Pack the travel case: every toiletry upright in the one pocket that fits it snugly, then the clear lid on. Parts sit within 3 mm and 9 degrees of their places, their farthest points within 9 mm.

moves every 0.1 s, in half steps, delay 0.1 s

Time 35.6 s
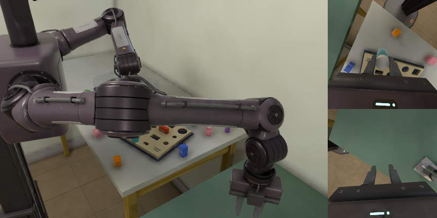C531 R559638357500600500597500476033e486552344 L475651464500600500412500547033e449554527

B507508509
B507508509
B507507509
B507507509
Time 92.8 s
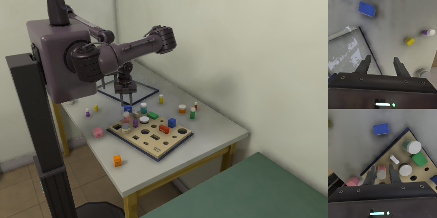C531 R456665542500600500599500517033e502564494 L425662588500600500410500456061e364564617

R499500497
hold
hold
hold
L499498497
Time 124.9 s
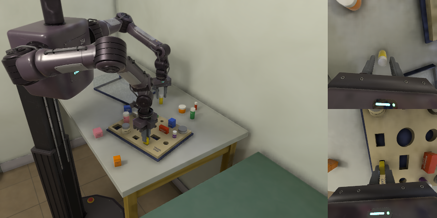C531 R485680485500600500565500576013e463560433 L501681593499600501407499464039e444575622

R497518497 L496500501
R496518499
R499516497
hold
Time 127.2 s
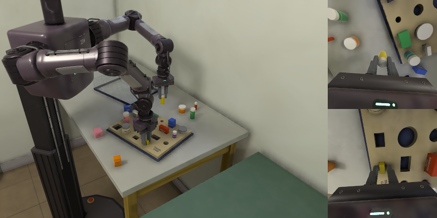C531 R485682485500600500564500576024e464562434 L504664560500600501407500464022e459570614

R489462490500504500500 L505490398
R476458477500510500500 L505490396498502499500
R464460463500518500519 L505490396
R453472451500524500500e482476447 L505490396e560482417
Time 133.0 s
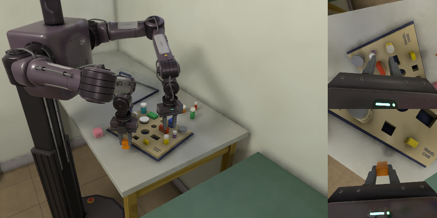C531 R463676475500600500599500485028e457572410 L513667496501600500406501466033e491567558

R517490550501536498500 L543500591e489498558
R515492549500536500500 L543504591500498500500e487498551
R515492549500536500500 L544504589
R514492547500534500500 L542504590
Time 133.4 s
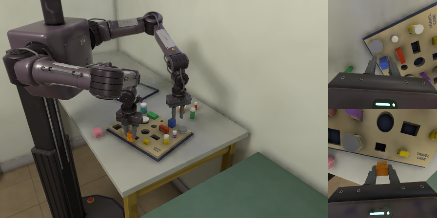C531 R468674487500600500591500458028e461574419 L524667517500600500406500465029e489565572

R513496542502532501500 L542502590
R511504535501528498500 L542502590
R509508528501522498500 L542504588
R504514514500512500500 L542504588500498500500
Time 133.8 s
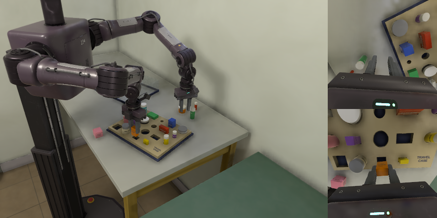C531 R471674496500600500579500438028e463578428 L534668537500600500406500465029e485565582

R499518502500504500500 L542504588
R496512499 L542502588
R496504499 L543502586e502524501
L541502585e505526497
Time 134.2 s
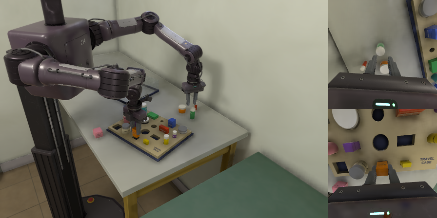C531 R472677498500600500576500435028e464580430 L545669557500600499407500465029e483567586

L536506582501498498500
L531508565
L522512547
L512516527
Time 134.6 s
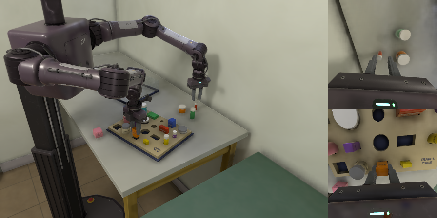C531 R472677498500600500576500435028e464580430 L553672574500600499407500464029e484571586

L503514509
R497498497 L497508503
hold
hold
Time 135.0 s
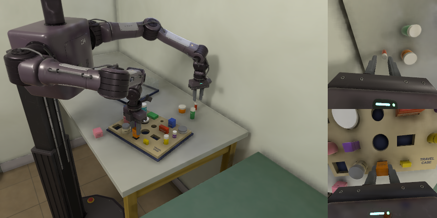C531 R472677497500600500576500435028e464580430 L555675577500600500407500464029e485574584

hold
hold
L495498496
R497500495 L494496494
hold
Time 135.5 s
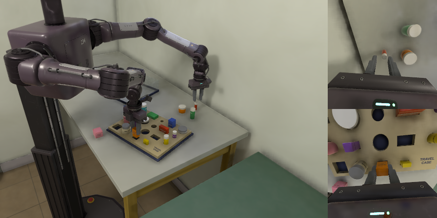C531 R472677497500600500576500435028e464580430 L554675576500600500407500464029e485574584

hold
R496498499 L494498498
hold
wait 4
R497502497 L492508499
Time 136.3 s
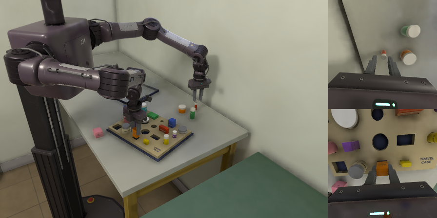C531 R472677497500600500576500435028e464580430 L554675576500600500407500464029e485574584

R497506497 L488520498
R497510497 L490530499
R496512499 L492536497502500501481
R496516499 L494528498
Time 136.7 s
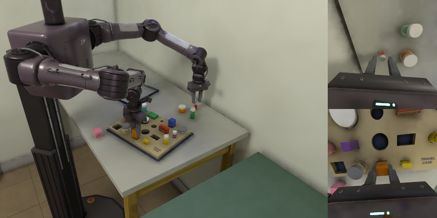C531 R472679497500600500576500435028e463581430 L553679576500600500407500464029e485576584

R499518497 L497514497
R499518497 L496504499
R496516499
hold
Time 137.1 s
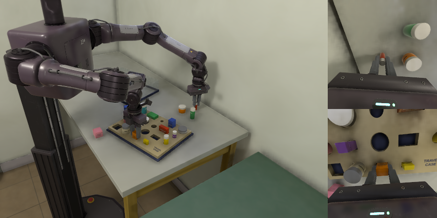C531 R472682497500600500576500435028e463583430 L553683576500600500407500464015e485579582

R499508497
hold
R499508497500500500500
R499508497500500500511 L496498499
L496492499
R499506497 L494480498
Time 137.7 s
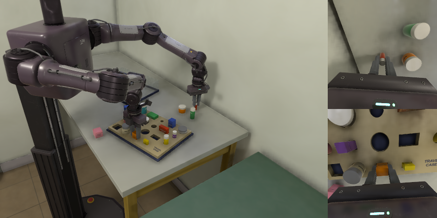C531 R472683497500600500576500435028e463583430 L553683576500600500407500464015e485579582

R499504497 L491464495
R499502497 L485454489
R496498499 L468448475
L452450461
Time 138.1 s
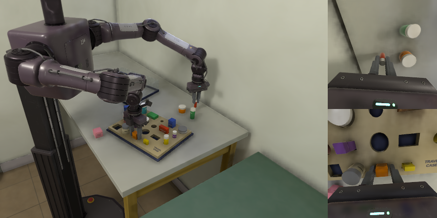C531 R472683497500600500576500435039e463584430 L552677575500600501407500464015e484575586

R494494498 L440460452
R496492499 L436474447
R499486497 L434486444499502502500
R499474497e502482501 L434494444
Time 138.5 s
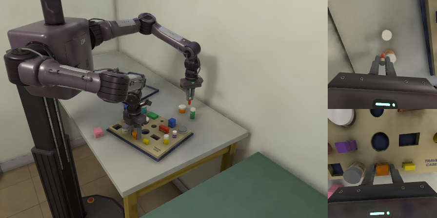C531 R471682497500600500576500435039e463583430 L540668566501600501407501464015e478570595

R494454492500496500500e501468490 L434500444
R485440480500492500514e500450481 L435502442498502499500
R470438456500484500500e492444455 L432502444
R458444437500476500500e484438442 L432502444
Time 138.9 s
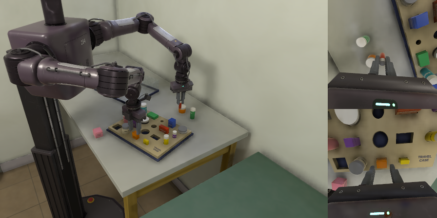C531 R471673495500600500578500438039e463576427 L526669553500600500406500465015e475570599

R450464422500470500500e475440435 L433504442
R448484415500466500500e469460428 L436508445
R448496417499468502500e466480425 L443510451501502503500
R451502425499470502500 L451512458
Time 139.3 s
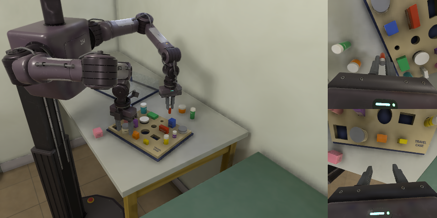C531 R460665479501600500590500457053e458564412 L512670541501600500406501465015e476571599

R460506438500474500500e464506437 L461516470
R470510452500480500500e470514452 L473520480
R479514470498488499500 L487518489
R488514485498494499500 L495514496
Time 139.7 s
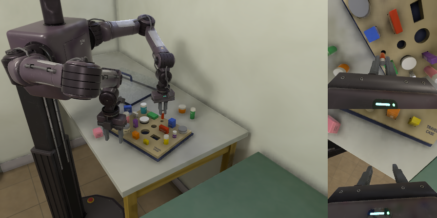C531 R452666465500600501597500475053e450564399 L503673534500600501406500466015e478573595

R494508494 L497508501
hold
hold
hold
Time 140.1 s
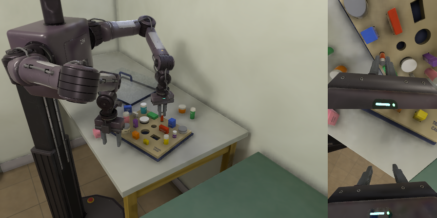C531 R450668463500600500598500478053e449565397 L503676534499600500406500466015e478573595

L498500499
R498500499 L500504500499500497500
L498510499
L498512499
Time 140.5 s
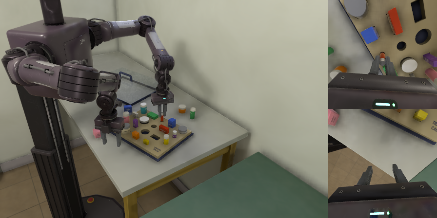C531 R450668463500600500598500478053e449565397 L503676534500600500406500466015e478574595

L498516499
L498518499
L499518497
L498518499
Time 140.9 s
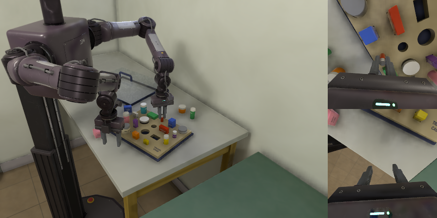C531 R450668463500600500598500478053e449565397 L503679534500600500406500466015e479575595

L498512499
L498510499500500500500
hold
hold
